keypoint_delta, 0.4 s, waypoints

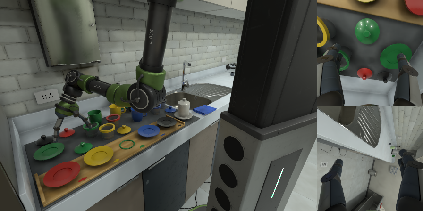R 509 229 1046, 17 52 83, 11 -85 51, 126, tips 0 -75 146, 12 74 147, -12 74 147. L -392 385 610, 0 100 2, -66 1 -75, 126, tips 0 75 146, 12 -74 147, -12 -74 147. Base. Camera 482, 0 39 92, 100 1 0

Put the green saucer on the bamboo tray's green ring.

R500500500500500499500500500i500500500m500500500 L405534460460498551538502440t500500500i500500500m500500500 B500500500
